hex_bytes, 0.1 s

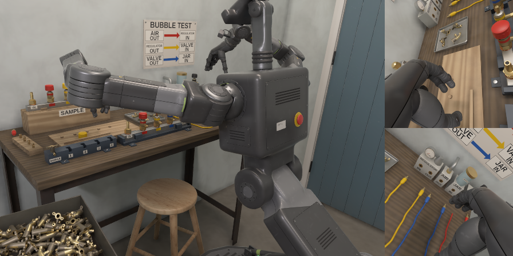R 125 244 1440, 0 100 0, -69 0 73, 96, tips 15 -12 123, 21 106 124, 4 106 125, -13 107 122, -28 104 102. L -326 372 1129, 0 100 1, -33 1 -95, 41, tips 15 -19 124, 24 -74 126, 6 -75 126, -10 -40 66, -21 -39 60. Base. Camera 479, 2 35 94, 100 -6 0

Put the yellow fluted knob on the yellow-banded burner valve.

80080080080080080000080080080080080080080080080080080080080080080077C8998748087FD8FC931800800800800800800800800800800800800800800800800800800
